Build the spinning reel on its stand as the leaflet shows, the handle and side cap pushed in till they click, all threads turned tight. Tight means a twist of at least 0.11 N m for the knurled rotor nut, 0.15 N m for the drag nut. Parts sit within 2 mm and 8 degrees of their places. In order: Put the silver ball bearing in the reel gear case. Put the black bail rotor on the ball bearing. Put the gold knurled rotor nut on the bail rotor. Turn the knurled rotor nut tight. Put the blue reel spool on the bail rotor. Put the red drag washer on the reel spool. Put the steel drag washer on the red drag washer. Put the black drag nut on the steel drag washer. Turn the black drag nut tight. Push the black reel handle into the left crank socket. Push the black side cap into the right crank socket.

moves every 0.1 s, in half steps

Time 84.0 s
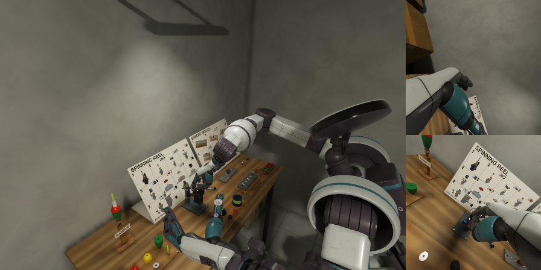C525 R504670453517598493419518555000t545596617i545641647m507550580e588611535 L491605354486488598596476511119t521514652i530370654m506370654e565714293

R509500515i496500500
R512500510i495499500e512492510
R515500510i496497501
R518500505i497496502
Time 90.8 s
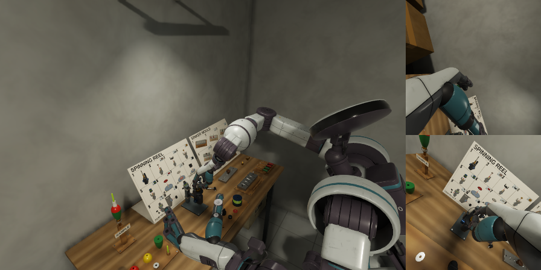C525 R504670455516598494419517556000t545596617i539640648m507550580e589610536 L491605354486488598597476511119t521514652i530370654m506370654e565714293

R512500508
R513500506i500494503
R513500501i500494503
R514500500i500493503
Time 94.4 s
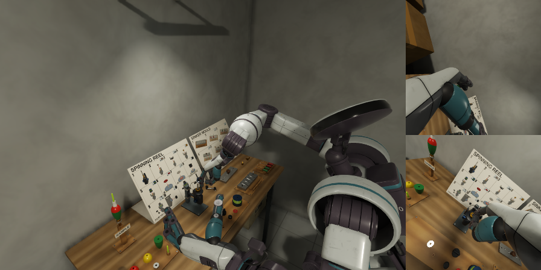C525 R513661449517598493418518555000t545596617i540636649m507550580e590606536 L491605354486488598596476511119t521514652i530370654m506370654e565714293

hold
hold
hold
R498518499502502501500
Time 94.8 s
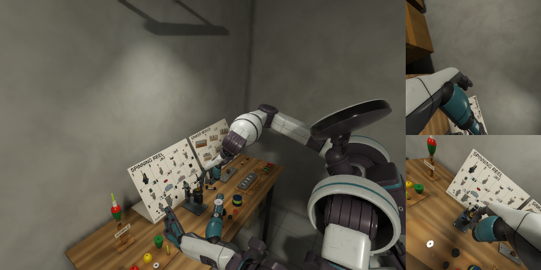C525 R513661450517598493418518555000t545596617i540636649m507550580e590606536 L491605354486488598597476511119t521514652i530370654m506370654e565714293

R497536501
R499546502
R499538502
R499528502502500501500
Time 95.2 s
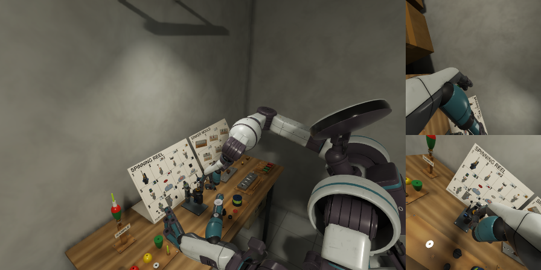C525 R513668450516598493419517556000t545596617i540636649m507550580e589610536 L491605354486488598596476511119t521514652i530370654m506370654e565714293

R494514501
R490506505
R482502510e498496496
R477502509
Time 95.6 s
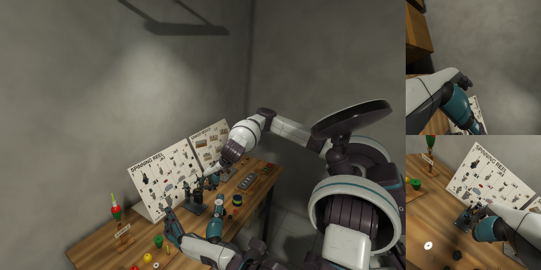C525 R511670451516599494419516556000t545596617i539631651m507550580e589611536 L492605354486488598597476511119t521514652i530370654m506370654e565714293

R474504507
R475504503
R475506498i503512497
R476506497i505514496
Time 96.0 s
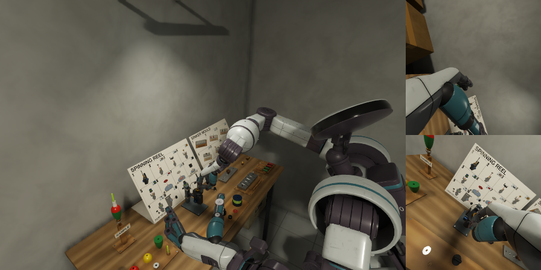C525 R508669451515599494419516556000t545596617i535620654m507550580e588610535 L492605354486488598597476511119t521514652i530370654m506370654e565714293

R477506495i506517495
R480506494i507522494
R482506495i508524493
Ri509527492
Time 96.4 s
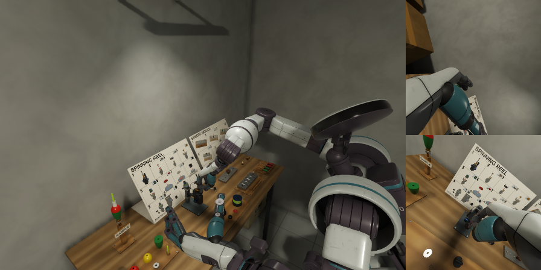C525 R507669450515599494420516557000t545596617i533618655m507550580e586611533 L492605354486488598597476511119t521514652i530370654m506370654e565714293

Ri511529490
Ri512531489
Ri513533487
Ri514534486
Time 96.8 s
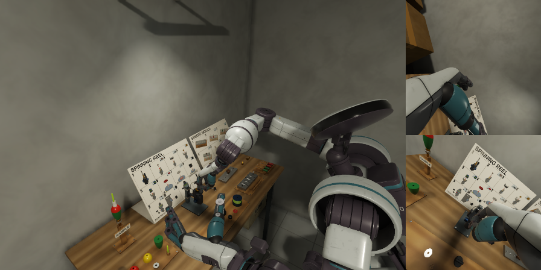C525 R507669449516599494420516558000t545596617i533619655m507550580e586611533 L492605354486488598597476511119t521514652i530370654m506370654e565714293

Ri516536485
Ri517537484
Ri517538483
Ri518539481
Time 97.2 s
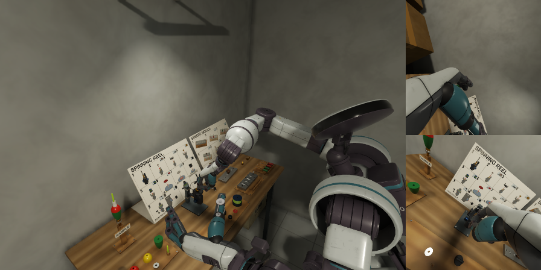C525 R508669449516599494420516558000t545596617i535622655m507550580e586611533 L492605354486488598597477511119t521514652i530370654m506370654e565714293

Ri519540479
R486506503i520541478
R497506501i521541478
R503506499i521539478
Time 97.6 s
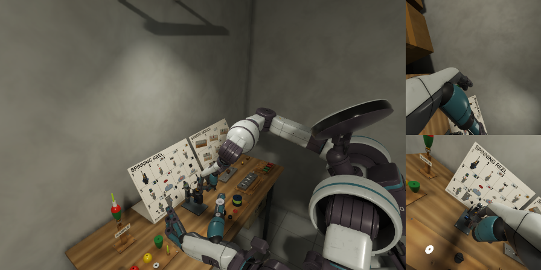C525 R510669449516599494420517558000t545596617i540629653m507550580e586611534 L492605354486488598597476511119t521514652i530370654m506370654e565714293

R503504499i519536478
R502502501i516532478
R512498500i497502499
R514488500i489486511e504486505
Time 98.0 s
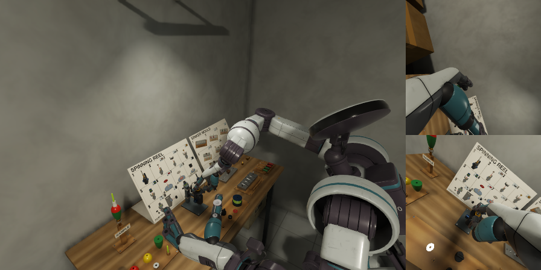C525 R511670449516599494419517556000t545596617i554656638m507550580e587611535 L491605355486488598596476511119t521514652i530370654m506370654e565714293

R508480498i487483512
R503472499i489484508
R498468499i493491503
R497456501i497497500
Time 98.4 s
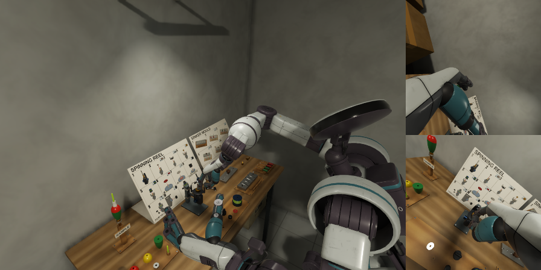C525 R511664449516599494419516556000t545596617i541636650m507550580e588608535 L491605354486488598596476511119t521514652i530370654m506370654e565714293

R500450500i499500500
R504450498
R505458496e503472492
R502474497
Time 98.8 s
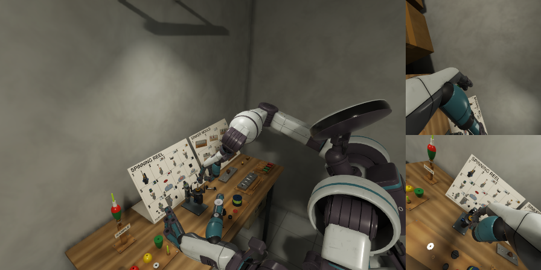C525 R512654448516599494419516556000t545596617i540636650m507550580e589603534 L491605354486488598597476511119t521514652i530370654m506370654e565714293

hold
hold
hold
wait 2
Rt499494508i497499501
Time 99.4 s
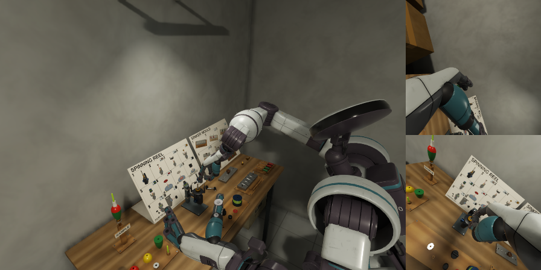C525 R512654448516599494419517556000t545596617i540636650m507550580e589602534 L491605354486488598597476511119t521514652i530370654m506370654e565714293

Rt496470526i491498502m501501503
Rt488426538i489495503m501502508
Rt481412527i487494502m501502508
Rt483427509m500502507
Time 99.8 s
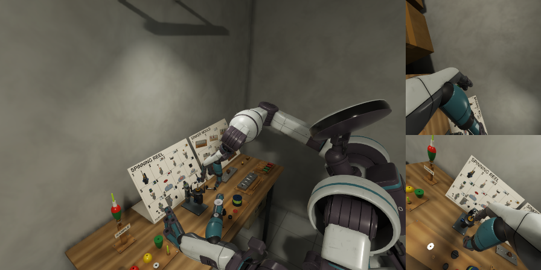C525 R512654448516599494419517556041t534530656i528632652m508552587e589602534 L491605354486488598597476511119t521514652i530370654m506370654e565714293

Rt488457496i494497500m500503506
Rt494480495i497499500
hold
hold
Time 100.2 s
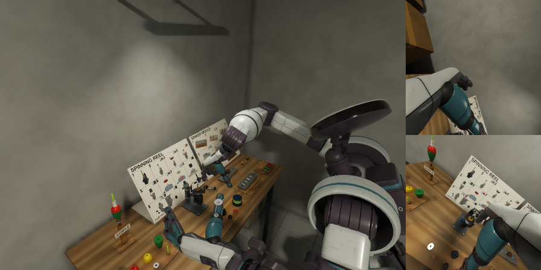C525 R512654448516599494419517556084t522488652i522630653m508554593e589602534 L491605354486488598597476511119t521514652i530370654m506370654e565714293

hold
R507508504503498499500t500508502i500491502
R516516508506494499500t500511502i500488502
R526526512514484500500t500513501i500487501
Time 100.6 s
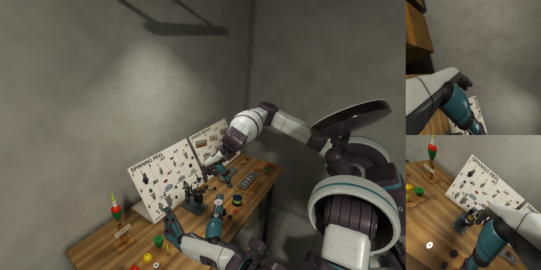C525 R513655449516599496418516555074t521493653i522621655m508555593e590602535 L491605354486488598597476511119t521514652i530370654m506370654e565714293

R534530514522476500500t500512500i500489500
R538532515528470501500t500510500i500490500
R538532515528470501500t500510500i500490500
R538534515528470501500t500510500i500490500e511486505
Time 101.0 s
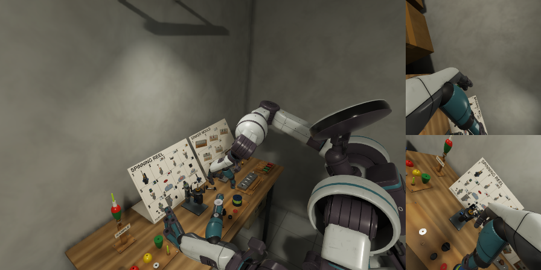C525 R519661452515598513410508543056t521506653i522609655m508555593e592601536 L491605354486488598597476511119t521514652i530370654m506370654e565714293

R538534515527470498500t500510500i500495500e511484505
R538534515529468499500t500503500i500495500e513480506
R540536516529468499500t500503500i500496500
R541536514528470501500t500498500i500499500
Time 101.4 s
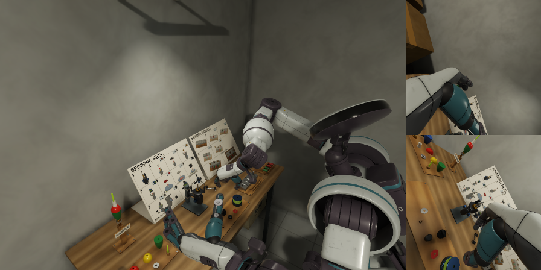C525 R527668457508592538402500520042t521515653i522599655m508555593e594597537 L491605354486488598597476511119t521514652i530370654m506370654e565714293

R540536516526470500500t500503500i500497500m500500498
R538536515526470500500t500501500i500499500m500499500
R537538516527470498500t500501500m500500501
R536540514529470499500t500503500i500497500m500500499e501488498
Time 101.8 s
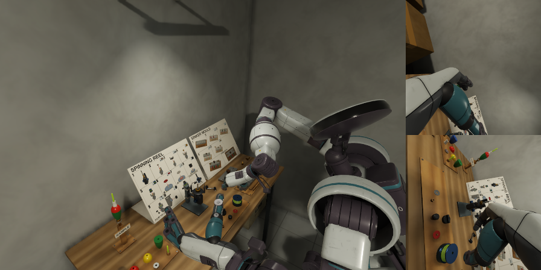C525 R535675461497583555400498499039t522516653i522598655m508554593e596596538 L491605354486488598597476511119t521514652i530370654m506370654e565714293

R536542514528470501500t500501500i499500500m500501500e499490494
R533544512524472499500t500501500e495496492
R527544510522476500500i500502500m500500501e492504495
R515536507513484499500e493506496
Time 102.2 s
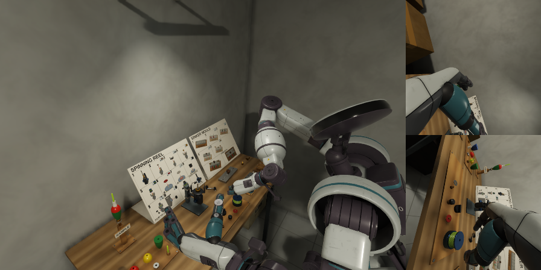C525 R540684464485572568402499479038t521518653i521598655m508555593e595595537 L491605354486488598597476511119t521514652i530370654m506370654e565714293

R506526502
R500512500500500500500
hold
R500500500
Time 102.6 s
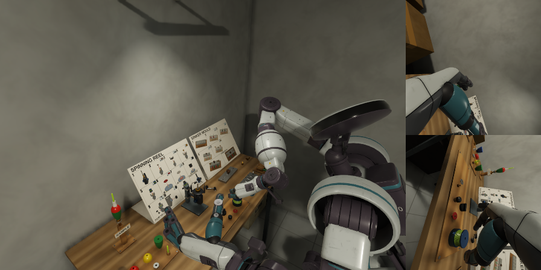C525 R541687465483571569403499476038t521518653i522598655m508555593e594597536 L491605354486488598597476511119t521514652i530370654m506370654e565714293

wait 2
R500504500
R500510500
R500518500
R500524500
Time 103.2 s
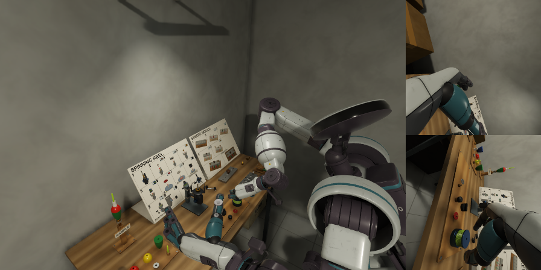C525 R541689465483571569403499476038t521518653i522598655m508555593e593598536 L491605354486488598597476511119t521514652i530370654m506370654e565714293

R500526500
R499522502
R499516502
R500510500
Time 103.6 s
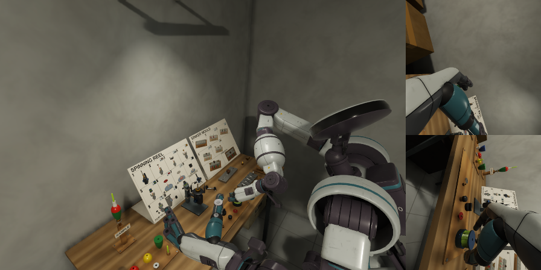C525 R541693465483571569403499477038t521518653i522598655m508555593e592602536 L491605354486488598596476511119t521514652i530370654m506370654e565714293

hold
R500502500
Rt500502500i500498500
Rt500505500i500495500
Ri500495500
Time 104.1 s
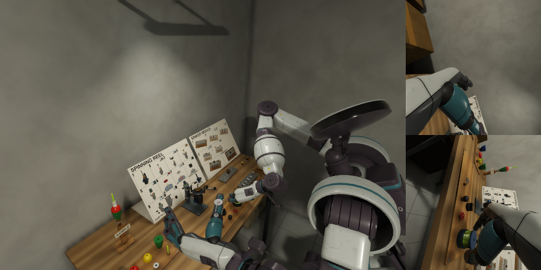C525 R541694465483571569403499477036t521519653i522596655m508555593e591602536 L491605354486488598597476511119t521514652i530370654m506370654e565714293

Rt500505500i500495500
Rt500504500i501495500
Rt500504500i501495500
Rt500504500i500495500
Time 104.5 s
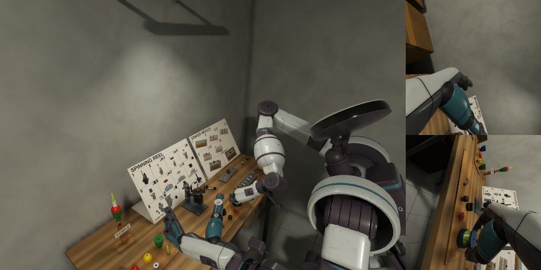C525 R541694465483571569403499477028t521524654i522591655m508555593e592602536 L491605354486488598597476511119t521514652i530370654m506370654e565714293

Rt500502499i500498499
Rt500503499i500497499m500500497
Rt500505499i500495499m500499496
hold
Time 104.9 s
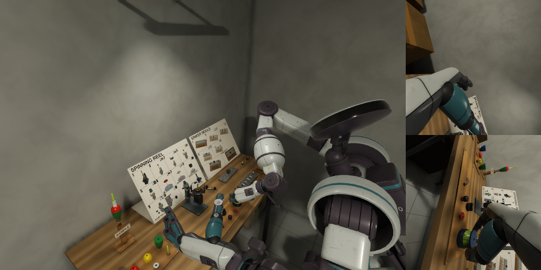C525 R541694465483571569403499477027t521525653i522590654m509554590e592602536 L491605354486488598597476511119t521514652i530370654m506370654e565714293

Rm500500496
hold
hold
R500490500e502486497
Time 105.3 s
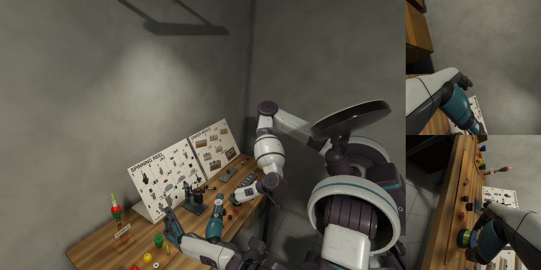C525 R541694465483571569403499477027t521525653i522590654m509554587e592602536 L491605354486488598597476511119t521514652i530370654m506370654e565714293

R500478500
R496458500
R489442498e519462500
R470422495e523444498
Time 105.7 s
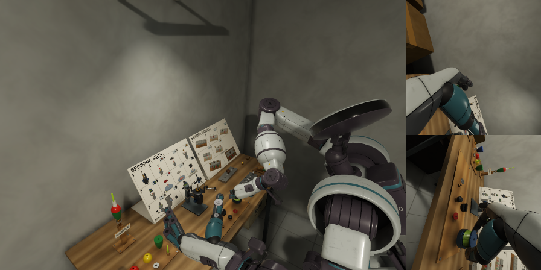C525 R540687465483571569403499477027t521525653i522590654m509554586e594597537 L491605354486488598597476511119t521514652i530370654m506370654e565714293

R455412493e521442492
R439410492e518446490
R429414493
R422422493
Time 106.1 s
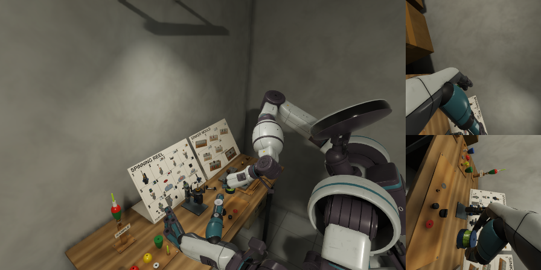C525 R529669463483571569403500477027t521525653i522590654m509554586e597586534 L491605354486488598597476511119t521514652i530370654m506370654e565714293

R418426490
R414432490
R410436488e476510482
R408442488e470520481
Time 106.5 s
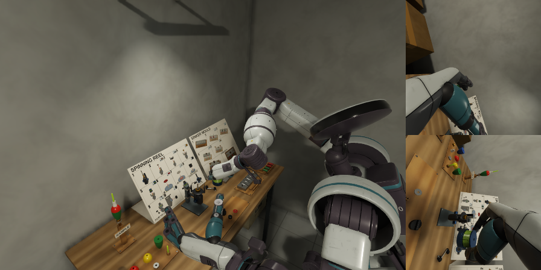C525 R512655461484571569403500477027t521525653i522590654m509554586e595583530 L491605354486488598597476511119t521514652i530370654m506370654e565714293

R409450490
R414462493
R425474490
R443496492
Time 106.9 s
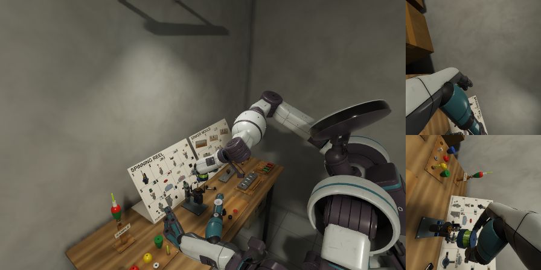C525 R495646458484571568403501477027t521525653i522590654m509554586e589585525 L491605354486488598596476511119t521514652i530370654m506370654e565714293

R458510495
R477518499
R493516500e497502498
R500510500
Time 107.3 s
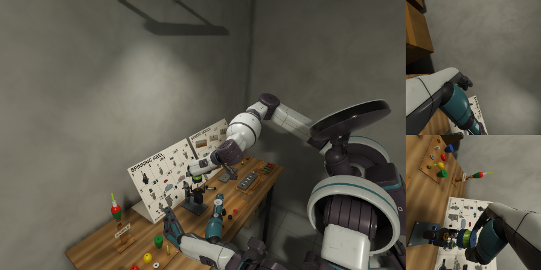C525 R489649458484571568403500477027t521525653i522590654m509554586e586587523 L491605354486488598596476511119t521514652i530370654m506370654e565714293

hold
hold
hold
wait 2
R502500501
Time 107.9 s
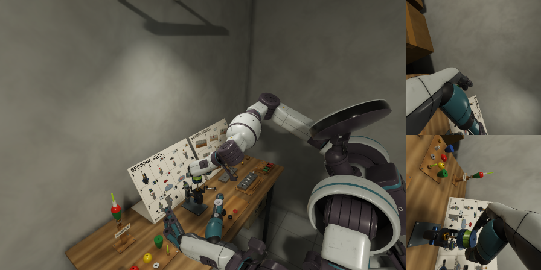C525 R489649458483571568403500476027t521525653i522590654m509554586e586587523 L491605354486488598597476511119t521514652i530370654m506370654e565714293

hold
R502500501
hold
hold
hold
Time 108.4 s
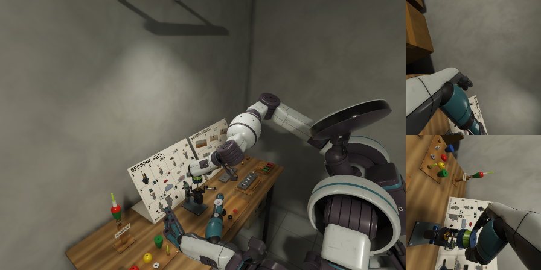C525 R490649458483571568403500476027t521525653i522590654m509554586e586587523 L491605354486488598597476511119t521514652i530370654m506370654e565714293

R500504500503500502500
R500508500
R500516500504500505500
R502520501
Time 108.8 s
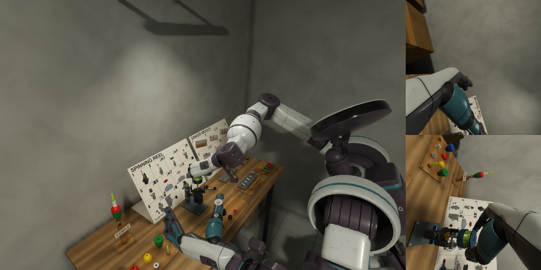C525 R489651458482570570403498477027t521525653i522590654m509554586e585588522 L491605354486488598597476511119t521514652i530370654m506370654e565714293

R502524501502500504500
R500522500
R500524500
R500524500
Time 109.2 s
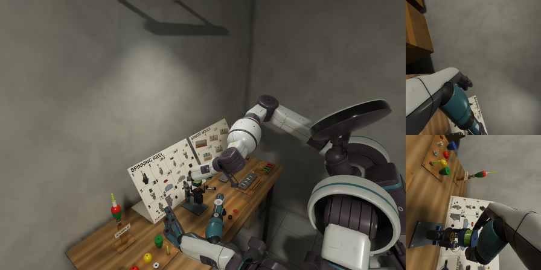C525 R490656458481568570403497477025t521526653i522589654m509554586e584590523 L491605354486488598597476511119t521514652i530370654m506370654e565714293

R500526500m500500499e496508500
R500524500
R500524500
R500524500
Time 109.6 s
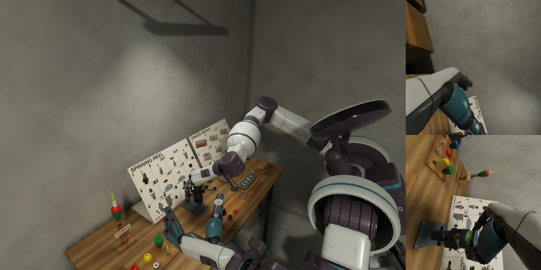C525 R490661458481568570403497477024t521527653i522588654m509554586e583593522 L491605354486488598597476511119t521514652i530370654m506370654e565714293

R500522500
R500518500
R500514500
R500510500
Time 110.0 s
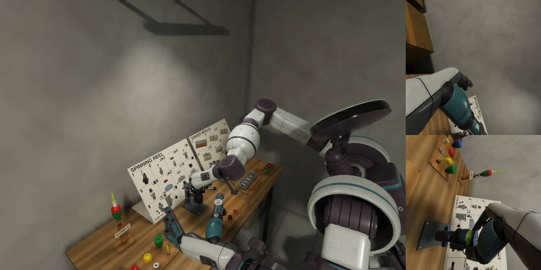C525 R489664458481568570403497477023t521527653i522588654m509554586e582595523 L491605354486488598597476511119t521514652i530370654m506370654e565714293

hold
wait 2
R500500500
hold
hold
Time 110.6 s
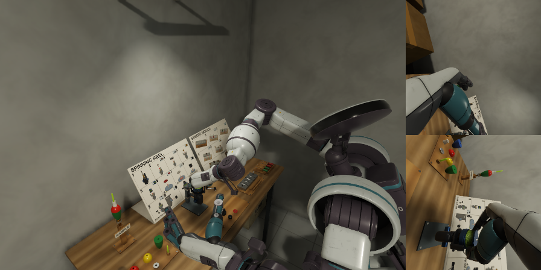C525 R489664458481568570403497477023t521527653i522588654m509554586e582595523 L491605354486488598597476511119t521514652i530370654m506370654e565714293

hold
R500500500
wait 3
Rt501501500i500498500
Ri500499500
Rt500499500i500501500
hold
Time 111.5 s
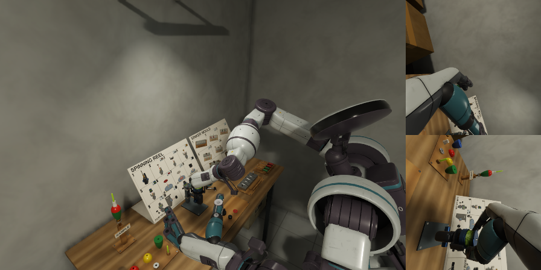C525 R489664458481568570403497477024t521527653i522588654m509554586e582595523 L491605354486488598597476511119t521514652i530370654m506370654e565714293

Rt500498500i500501500
Ri500502500
Rt500495500i500504500
Rt500491500i499508500m500500503
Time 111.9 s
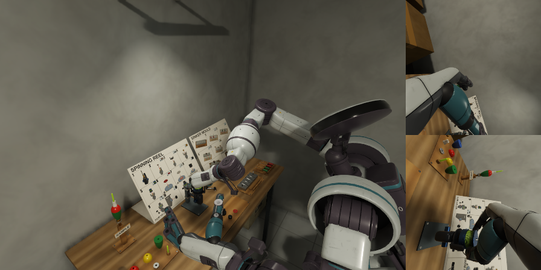C525 R489664458481568570403497477026t521526653i522591654m509554586e582595522 L491605354486488598597476511119t521514652i530370654m506370654e565714293

Rt500490500m500500505
Rt501489500m500500505
Rt500498500m500500504
hold
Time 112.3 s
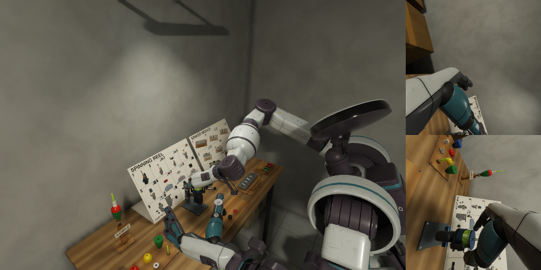C525 R490664458481568570403497477039t521516653i521597654m509554591e582595523 L491605354486488598597476511119t521514652i530370654m506370654e565714293

R500498500t500503500
R500492500m500500501
R501484503
R501472503
